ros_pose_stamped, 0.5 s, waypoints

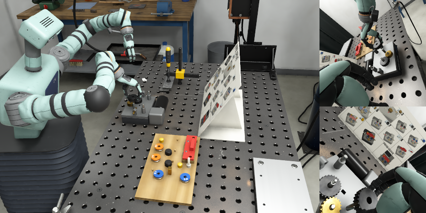R 491 1 117, 0 -1 -100, 98 -20 0, 33, tips 13 15 104, 18 62 105, 3 61 105. L 467 249 192, 0 0 -100, -36 93 0, 35, tips 13 -16 104, 18 -63 105, 3 -63 105. Camera 640 -1134 814, -2 83 -55, 100 -1 -5
right_pose: {position: {x: 0.4905, y: 0.0010, z: 0.1174}, orientation: {x: 0.774, y: 0.633, z: -0.002, w: 0.003}}
right_gripper: {position: 0.0331}
right_thumb: {thumb_x: 0.0131, thumb_y: 0.0154, thumb_z: 0.1041}
right_index: {index_x: 0.0183, index_y: 0.0616, index_z: 0.1052}
right_middle: {middle_x: 0.0034, middle_y: 0.0606, middle_z: 0.1050}
left_pose: {position: {x: 0.4674, y: 0.2487, z: 0.1923}, orientation: {x: 0.185, y: -0.983, z: 0.002, w: 0.001}}
left_gripper: {position: 0.0347}
left_thumb: {thumb_x: 0.0129, thumb_y: -0.0158, thumb_z: 0.1044}
left_index: {index_x: 0.0177, index_y: -0.0628, index_z: 0.1051}
left_middle: {middle_x: 0.0035, middle_y: -0.0633, middle_z: 0.1052}

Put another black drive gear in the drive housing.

right_pose: {position: {x: 0.4899, y: 0.0045, z: 0.1124}, orientation: {x: 0.774, y: 0.633, z: 0.000, w: 0.002}}
right_gripper: {position: 0.0182}
right_thumb: {thumb_x: 0.0161, thumb_y: 0.0344, thumb_z: 0.1001}
right_index: {index_x: 0.0177, index_y: 0.0491, index_z: 0.1022}
right_middle: {middle_x: 0.0038, middle_y: 0.0547, middle_z: 0.1031}
left_pose: {position: {x: 0.4674, y: 0.2482, z: 0.1925}, orientation: {x: 0.185, y: -0.983, z: 0.002, w: 0.001}}
left_gripper: {position: 0.0348}
left_thumb: {thumb_x: 0.0130, thumb_y: -0.0154, thumb_z: 0.1044}
left_index: {index_x: 0.0177, index_y: -0.0630, index_z: 0.1045}
